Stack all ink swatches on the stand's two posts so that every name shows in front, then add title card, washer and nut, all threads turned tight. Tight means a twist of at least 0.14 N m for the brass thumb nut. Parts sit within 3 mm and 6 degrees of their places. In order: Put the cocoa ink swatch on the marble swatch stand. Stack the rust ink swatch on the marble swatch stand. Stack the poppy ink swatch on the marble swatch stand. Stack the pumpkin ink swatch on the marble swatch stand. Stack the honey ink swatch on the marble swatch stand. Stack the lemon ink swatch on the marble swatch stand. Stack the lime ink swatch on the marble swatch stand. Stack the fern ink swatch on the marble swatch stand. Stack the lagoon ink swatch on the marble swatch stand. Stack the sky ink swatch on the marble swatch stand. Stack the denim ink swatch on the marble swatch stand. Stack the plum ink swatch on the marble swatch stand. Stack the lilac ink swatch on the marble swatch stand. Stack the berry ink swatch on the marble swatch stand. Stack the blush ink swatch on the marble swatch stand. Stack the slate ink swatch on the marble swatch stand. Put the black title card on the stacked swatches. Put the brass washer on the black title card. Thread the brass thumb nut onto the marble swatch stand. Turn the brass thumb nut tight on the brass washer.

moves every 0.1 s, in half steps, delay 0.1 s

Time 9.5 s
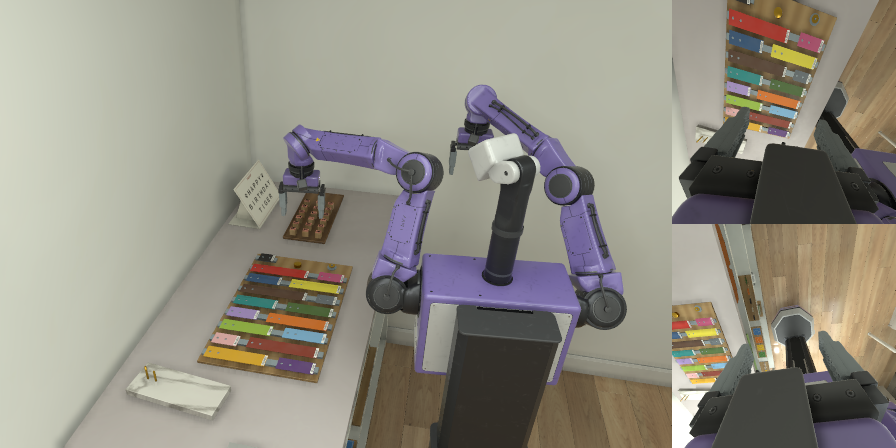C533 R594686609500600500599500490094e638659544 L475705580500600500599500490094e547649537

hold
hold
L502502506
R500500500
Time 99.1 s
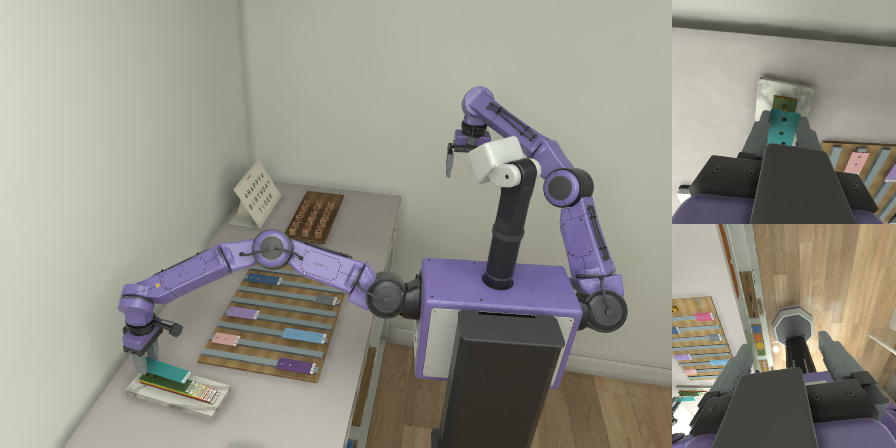C533 R593686607500600500600500491094e637659542 L379770501493600503531500595039e461694523

hold
L500500500
hold
hold
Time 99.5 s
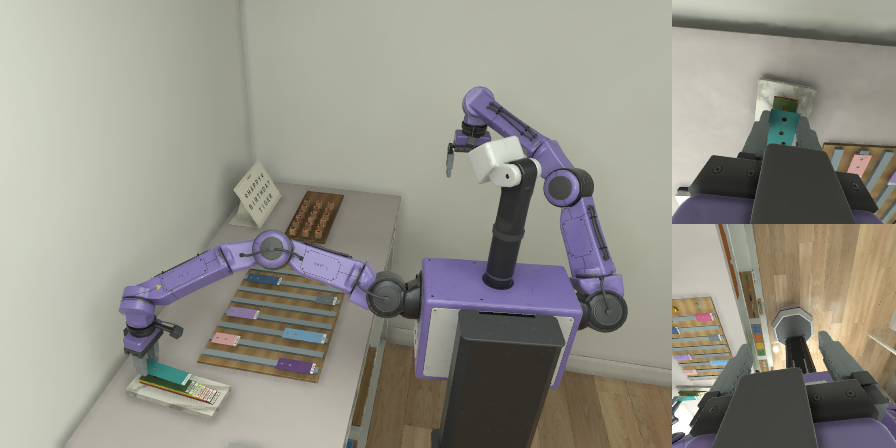C533 R593687608500600500600500491094e637659542 L379771502492600502531500595039e461694523

L498502502
L494506502
L494510502
L498510500500502500500
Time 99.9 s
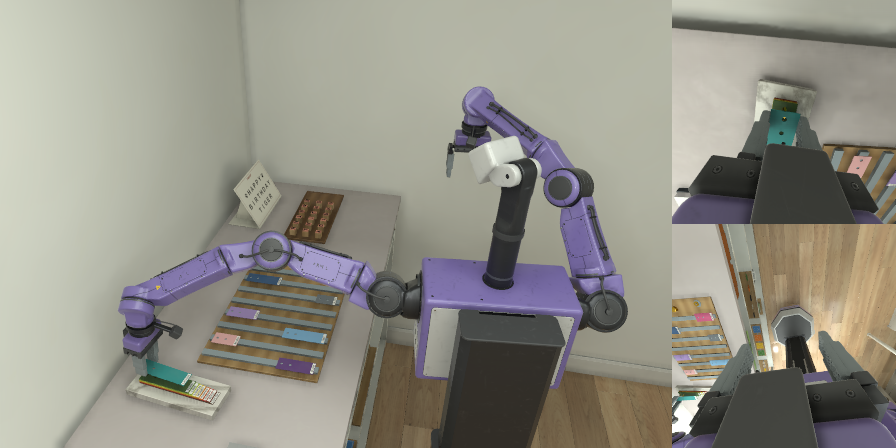C533 R593687608500600500600500491094e637659542 L379772502492600502531500595039e461695522

L500510500
L502510500
L502510500
L500508500
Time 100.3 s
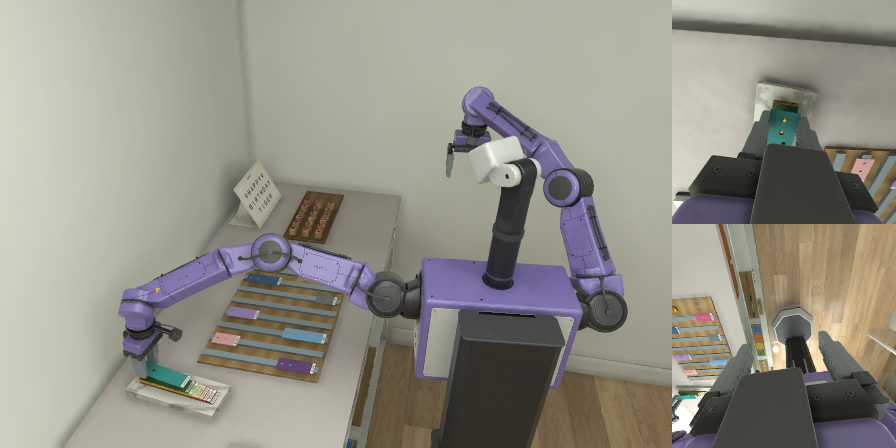C533 R593687608500600500600500491094e637659542 L379774502493600502532500595039e461696522

L496506500
hold
L496502502
L498504500500500496500
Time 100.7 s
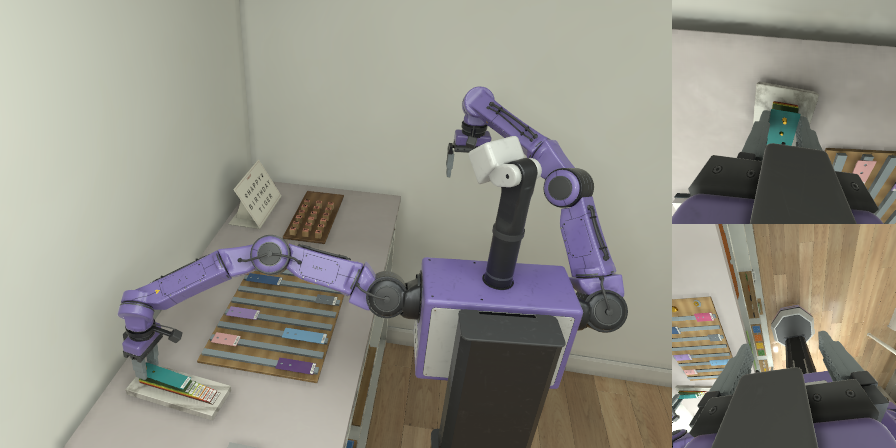C533 R593687608500600500600500491094e637659542 L378775502493600502532500595039e460697522

L500508500498500492500
L500512500497500490500
L502514500496500490500
L502514500498500492500e494530494
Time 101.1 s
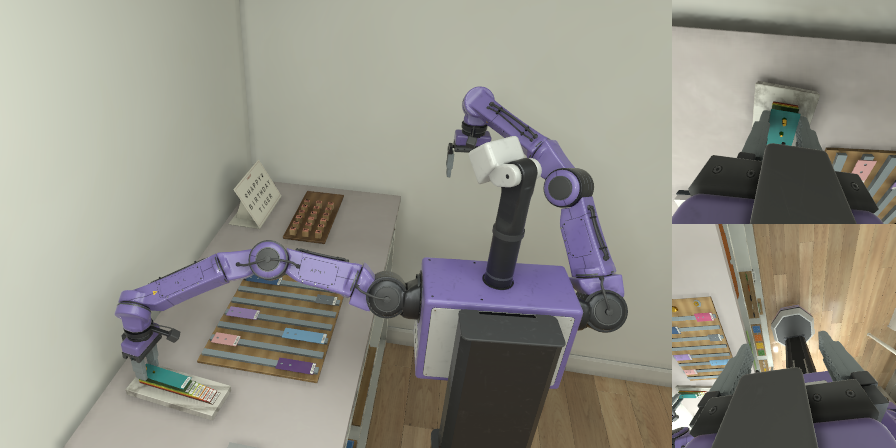C533 R593687608500600500600500491094e637659542 L378776502497600501532500595039e459700520

L502512500
L500512498
L500512500
hold
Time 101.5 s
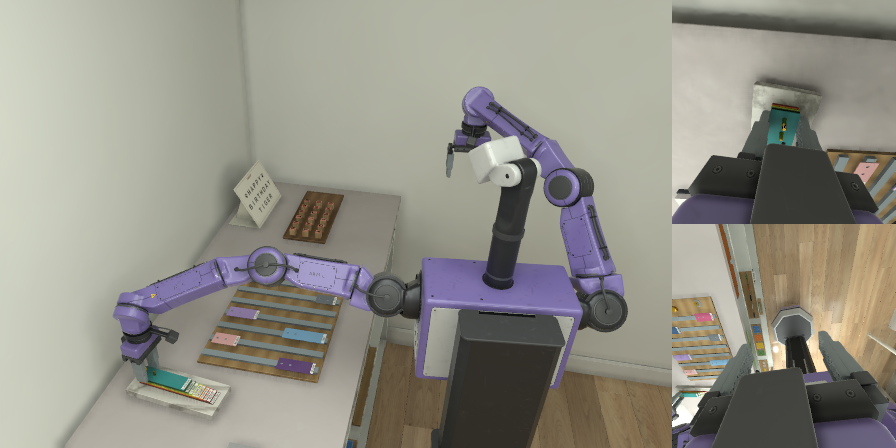C533 R593687608500600500600500491094e637659542 L378778502500600500532500595039e458704519

hold
hold
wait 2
L500500500500500500510
L500500500500500500508
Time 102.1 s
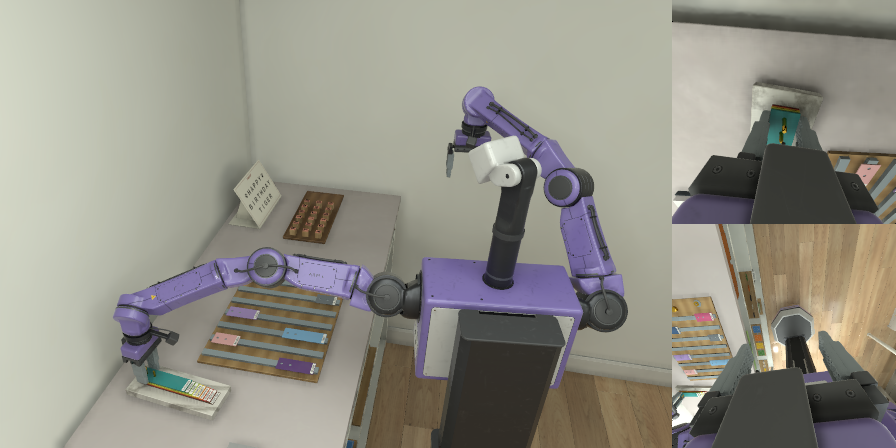C533 R593687608500600500600500491094e637659542 L378779502500600500532500595039e458704519

hold
hold
L502496500
L502478500
L504460500
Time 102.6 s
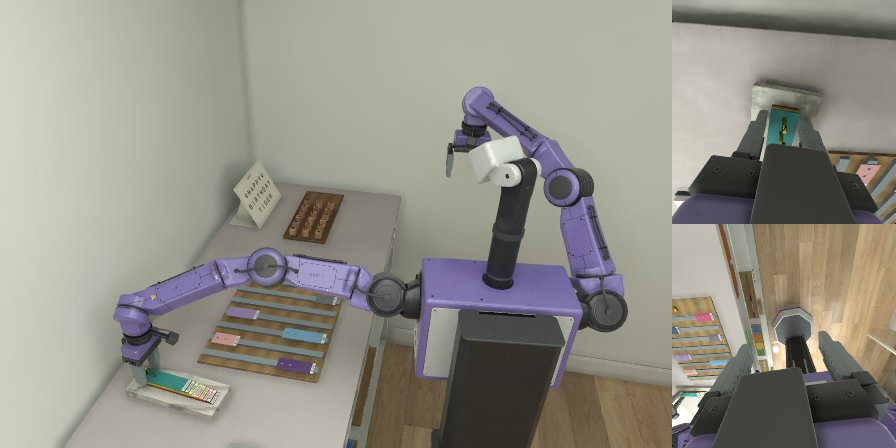C533 R593687608500600500600500491094e637659542 L379779502500600500532500595047e458704519

L514446507
L535446516500498500500
L564456533
L592472547500496500500
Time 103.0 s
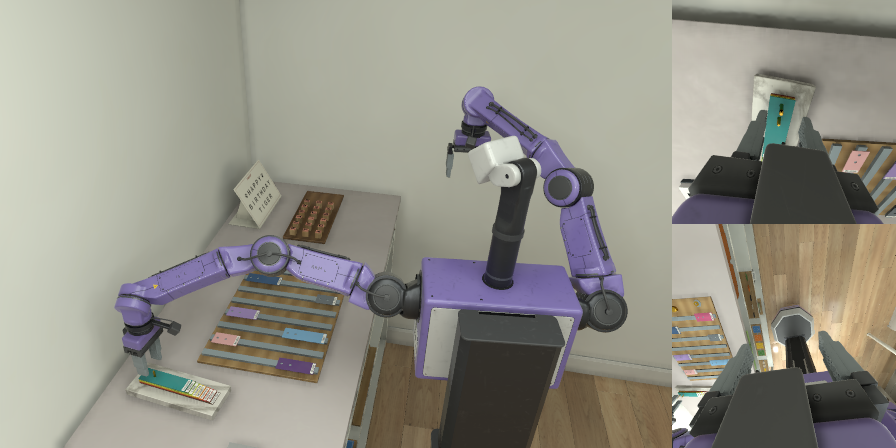C533 R593687607500600500600500491094e637659542 L381771503500600500531500595047e460698522

L613486556
L621496560500496498500e579426592
L623500562500496498500
L623500560500496498500
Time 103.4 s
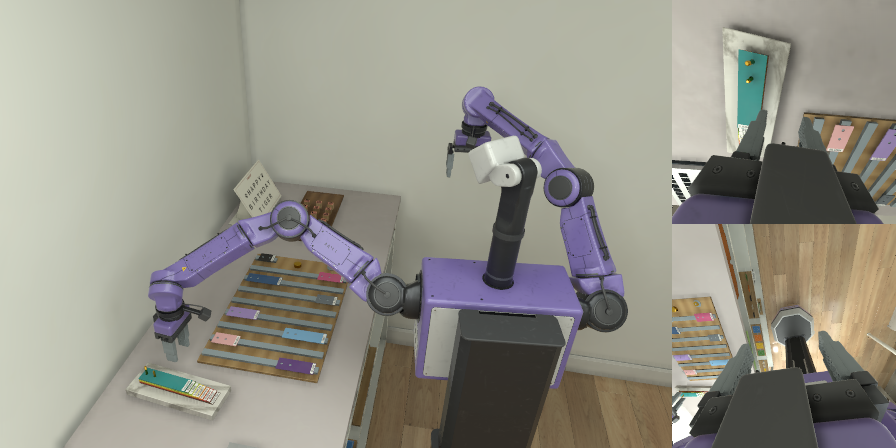C533 R593687608500600500600500491094e637659542 L400768513499600500529500596047e471682537

L623500560500494498500
L623500560
L623500560500494498500e595462555
L621500560500494498500
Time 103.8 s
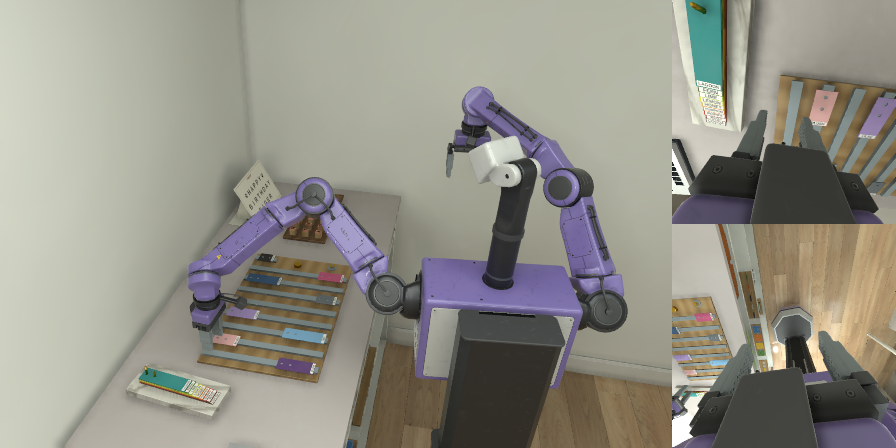C533 R593687608500600500600500491094e637659542 L418768522499600500527500596047e486673549

L621500560500494498500
L619500560500494498500
L621502560e610478529
L619506560500496498500
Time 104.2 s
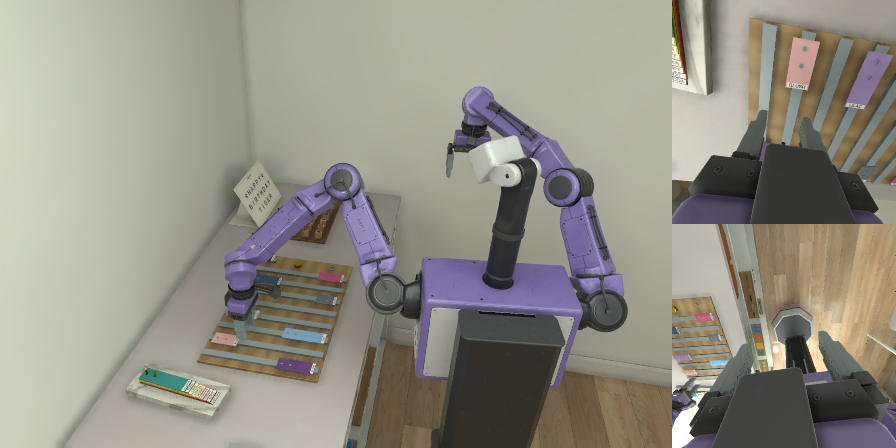C533 R593687608500600500600500491094e637659542 L441768533499600500523500597047e504667557

L619516560500496498500
L613528556500496498500
L590542546e563502511
L562552531e529510513
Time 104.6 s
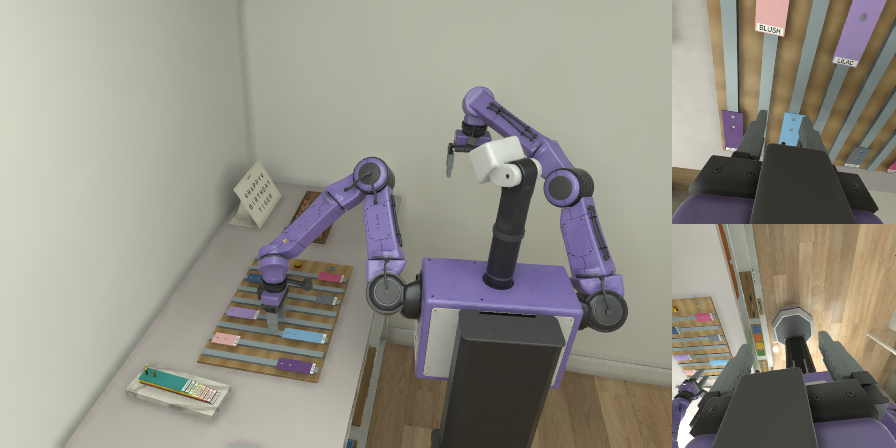C533 R593687608500600500600500491094e637659542 L458771542499600500521501598047e522664560

L531550518
L512540507
L504522504
hold
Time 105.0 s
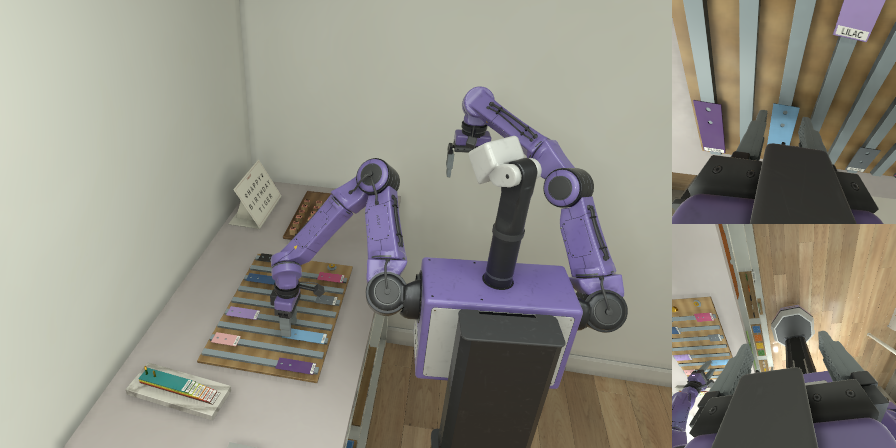C533 R593687608500600500600500491094e637659542 L466779546500600500521500598047e525666562

hold
hold
L500500500
L498502500
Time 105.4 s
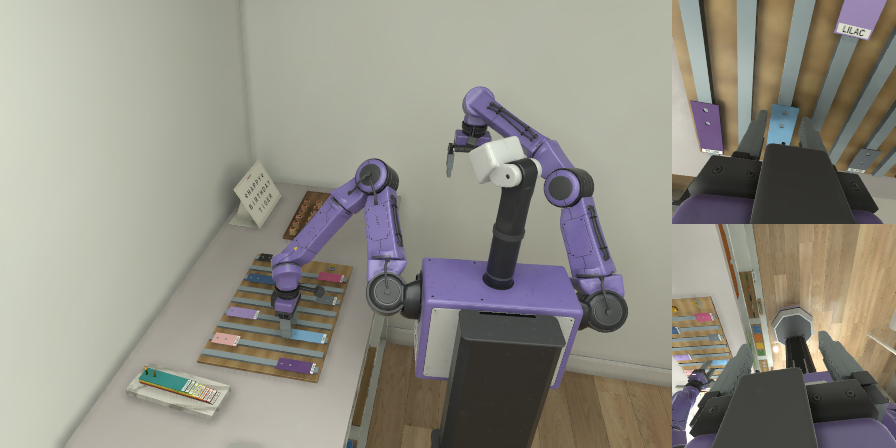C533 R593687608500600500600500491094e637659542 L466780546500600500521500598047e525666562

L500510500
L500518500
L502522500
L500520500
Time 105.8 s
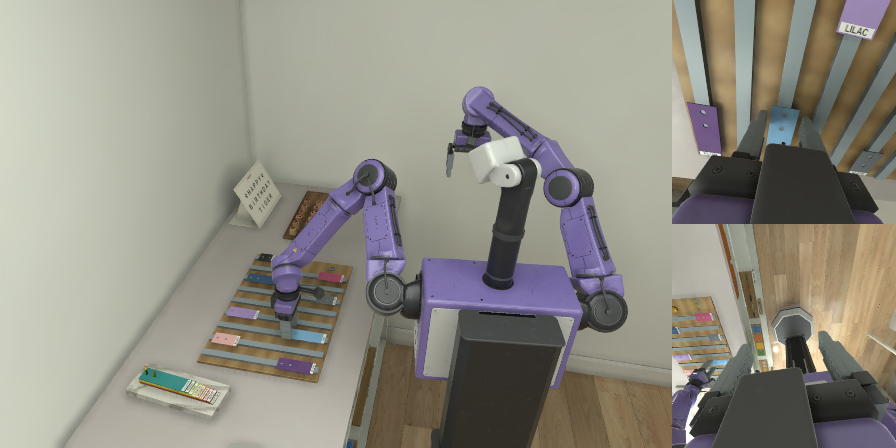C533 R593687608500600500600500491094e637659542 L466782546500600500521500598047e523667563

L500514500
hold
hold
hold
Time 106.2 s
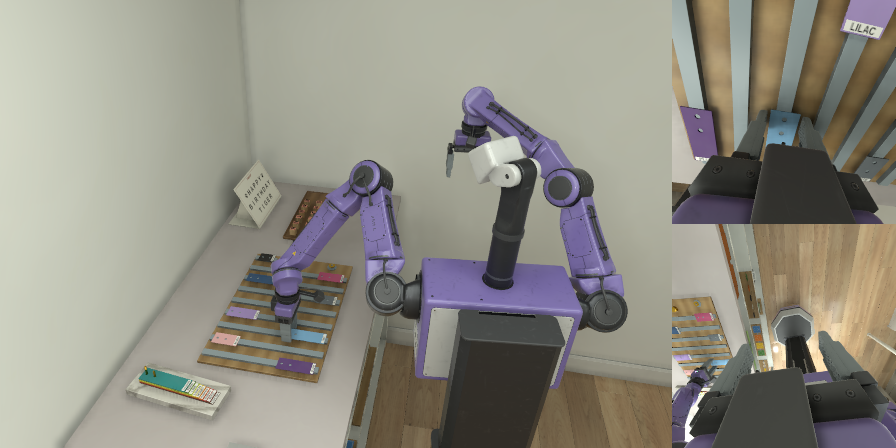C533 R593687608500600500600500491094e637659542 L466784546500600500521500598047e521668563

L502500500500498500487
hold
L500500500
hold
L500496500
L500478498500500500494
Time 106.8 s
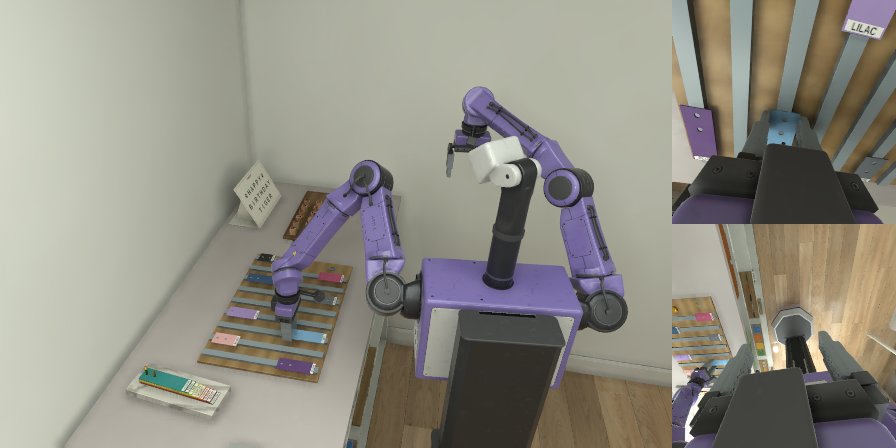C533 R593687608500600500600500491094e637659542 L466784546500600500520500598039e521668563

L496454496e530486492
L475428487500502500500e527482487
L451416476e509482484
L420428460500502502500e465488484
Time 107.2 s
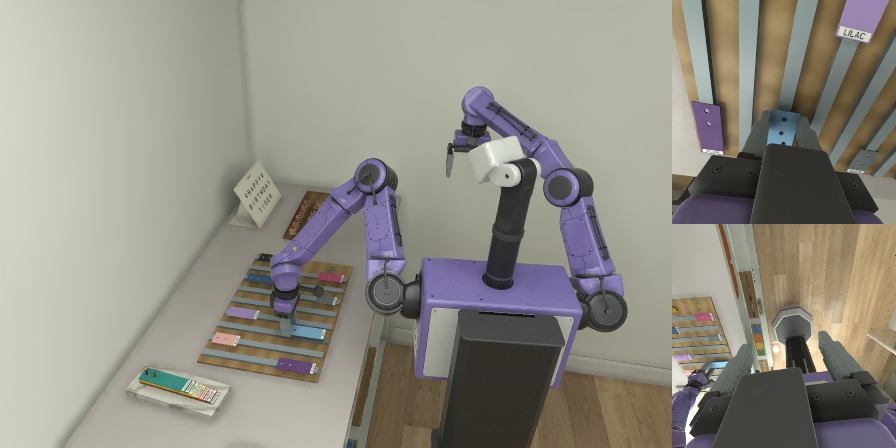C533 R593687608500600500600500491094e637659542 L465778546500600500520500598039e525666562

L397454445500502502500e427498486
L381478438500504502500e397510485
L375494434500504504500e387518480
L373498434500506504500e387524474
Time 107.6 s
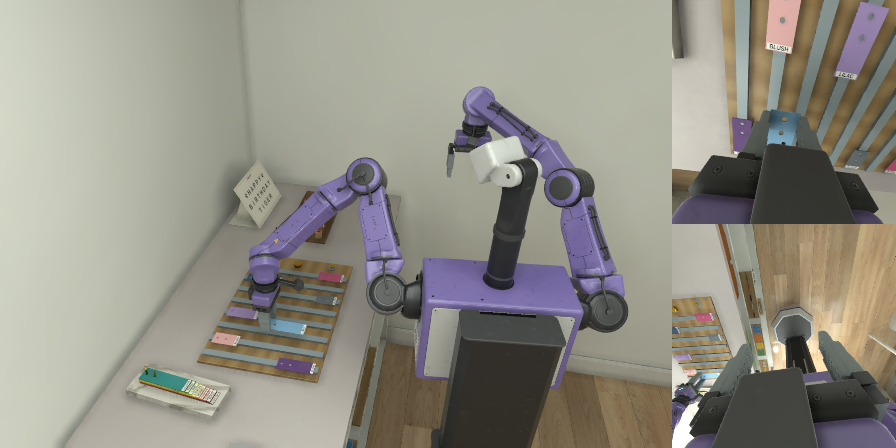C533 R593687608500600500600500491094e637659542 L453768539500600501521500598039e515665559

L373500434500506506500e388526468
L375500434500506506500e394530461
L375500434500506506500e398534455
L375502434500506506500e401540449
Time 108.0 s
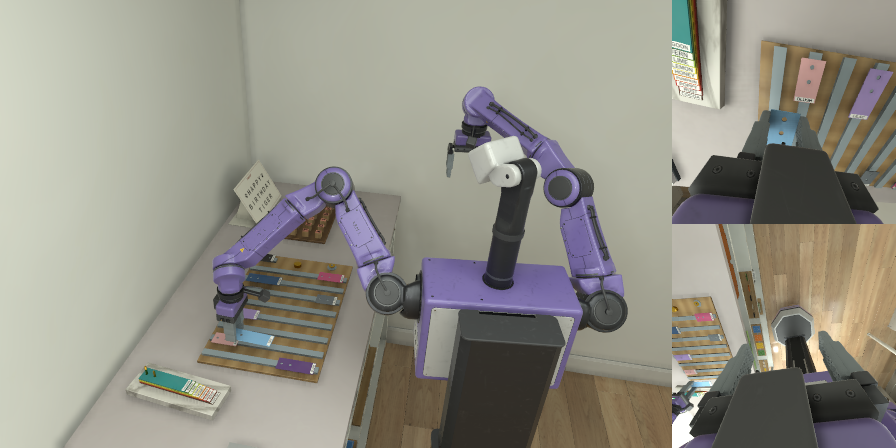C533 R593687608500600500600500491094e637659542 L429768527498600501525500597039e496669554

L373502436502506506500e405544441
L373502436502504506500e409550437
L373500436502504506500
L373500436500504506500
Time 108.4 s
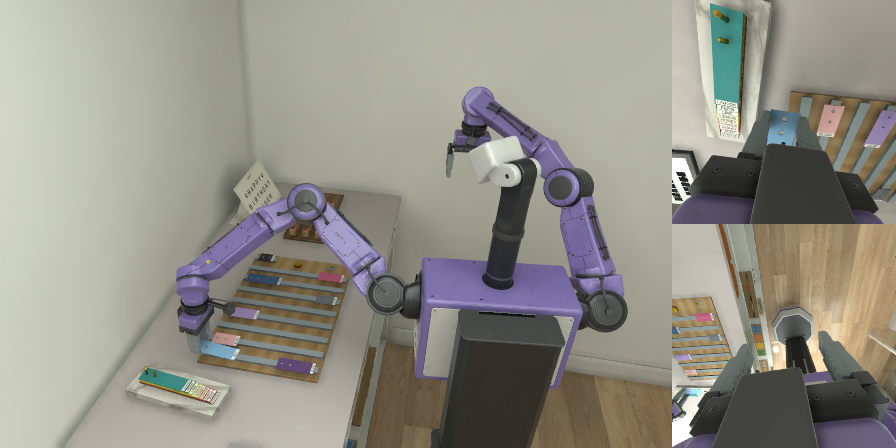C533 R593687608500600500600500491094e637659542 L407768516496600502528499596039e479676544

L375500438500504506500
L389504446
L410510454500502504500
L445518473
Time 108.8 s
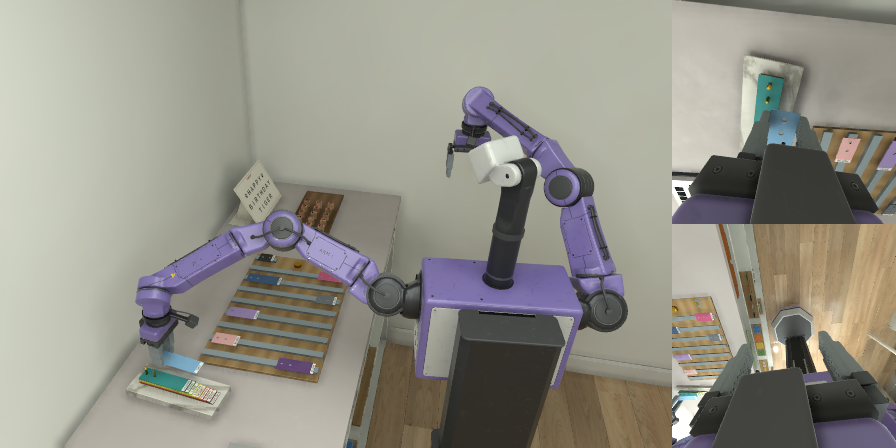C533 R593687608500600500600500491094e637659542 L389768506494600502530500595039e466688530

L473522487
L492516498
hold
hold
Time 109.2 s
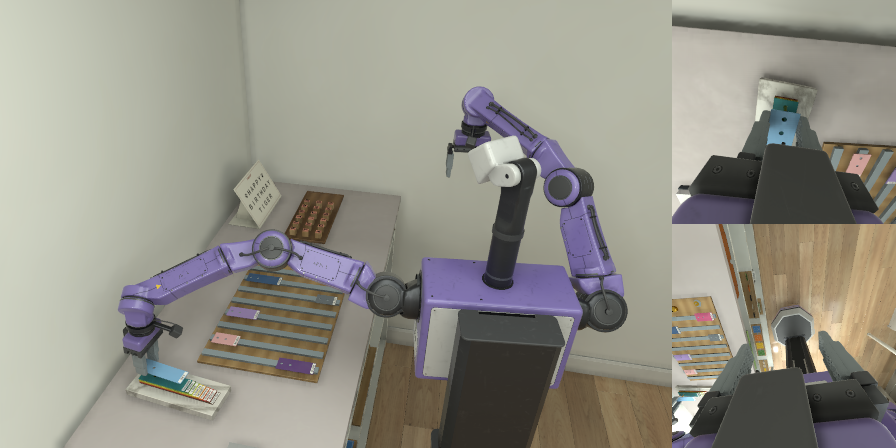C533 R593687607500600500600500491094e637659542 L379771501493600502531500595039e461695524

hold
hold
L498502500
L496504502
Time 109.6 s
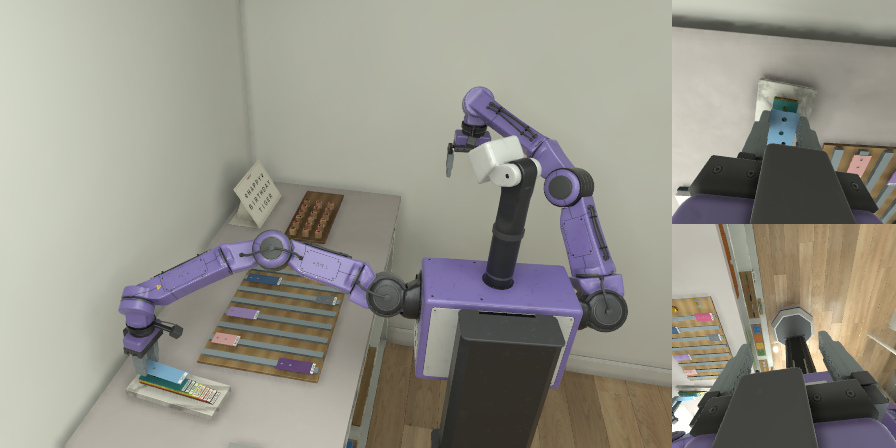C533 R593687607500600500600500491094e637659542 L379771502493600502531500595039e461695524

L494508502
L496510502500502500500
L498510500
L502510500
